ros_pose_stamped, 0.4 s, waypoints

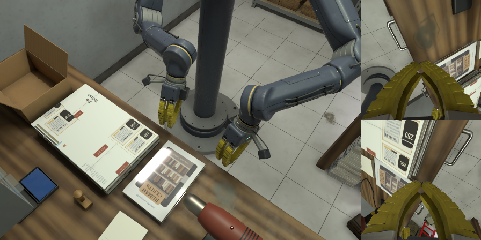R 610 176 63, 45 10 -88, -86 -20 -47, 0. L 616 404 63, 34 -10 -94, 90 -27 35, 0. Camera 1024 520 845, -47 -33 -82, -58 82 0
right_pose: {position: {x: 0.6096, y: 0.1760, z: 0.0631}, orientation: {x: -0.760, y: 0.605, z: -0.150, w: 0.188}}
right_gripper: {position: 0.0000}
left_pose: {position: {x: 0.6164, y: 0.4036, z: 0.0630}, orientation: {x: 0.789, y: 0.588, z: 0.108, w: 0.142}}
left_gripper: {position: 0.0000}

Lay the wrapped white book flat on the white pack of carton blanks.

right_pose: {position: {x: 0.6218, y: 0.1736, z: 0.0618}, orientation: {x: -0.707, y: 0.614, z: -0.237, w: 0.258}}
right_gripper: {position: 0.0400}
left_pose: {position: {x: 0.6299, y: 0.3988, z: 0.0556}, orientation: {x: 0.789, y: 0.588, z: 0.108, w: 0.142}}
